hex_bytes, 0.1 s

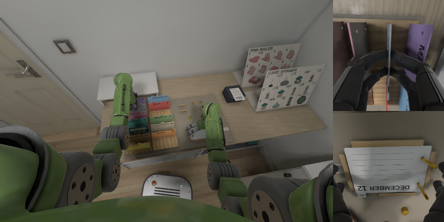R 230 827 341, -1 100 -3, -99 -1 -16, 126, tips 18 -91 135, 18 90 135, -18 91 135, -18 -91 136. L -224 755 486, 0 100 0, -16 0 99, 0, tips 18 6 146, 18 -6 146, -18 -6 146, -18 6 146. Base. Camera 854, 0 86 52, 100 0 0

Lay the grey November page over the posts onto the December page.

8018027988027F48000008008008008008008008008008008008008007FB7FB78D800800800FFF800800800800800800800800800800800800800800800
